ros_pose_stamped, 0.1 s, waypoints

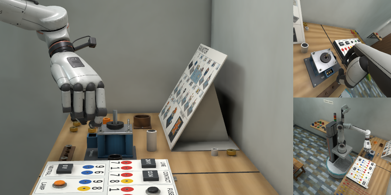R 480 94 93, 1 0 -100, 62 -78 0, 10, tips 24 44 155, 25 89 157, 9 62 103, -14 59 89, -31 57 81. Base. Camera 672 -1046 390, -4 98 -19, 100 4 0
pose: {position: {x: 0.4804, y: 0.0944, z: 0.0935}, orientation: {x: 0.944, y: 0.330, z: 0.003, w: 0.000}}
gripper: {position: 0.0099}
thumb: {thumb_x: 0.0241, thumb_y: 0.0444, thumb_z: 0.1545}
index: {index_x: 0.0249, index_y: 0.0895, index_z: 0.1572}
middle: {middle_x: 0.0088, middle_y: 0.0616, middle_z: 0.1026}
ring: {ring_x: -0.0143, ring_y: 0.0589, ring_z: 0.0893}
little: {little_x: -0.0308, little_y: 0.0567, little_z: 0.0813}
base: {forward: 0.0000, left: 0.0000, turn_left: 0.000}

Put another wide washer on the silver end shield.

pose: {position: {x: 0.4593, y: 0.0910, z: 0.0802}, orientation: {x: 0.940, y: 0.342, z: 0.002, w: 0.001}}
gripper: {position: 0.0100}
thumb: {thumb_x: 0.0241, thumb_y: 0.0439, thumb_z: 0.1546}
index: {index_x: 0.0249, index_y: 0.0892, index_z: 0.1571}
middle: {middle_x: 0.0085, middle_y: 0.0617, middle_z: 0.1037}
ring: {ring_x: -0.0143, ring_y: 0.0587, ring_z: 0.0913}
little: {little_x: -0.0305, little_y: 0.0565, little_z: 0.0829}
base: {forward: 0.0001, left: -0.0002, turn_left: -0.001}
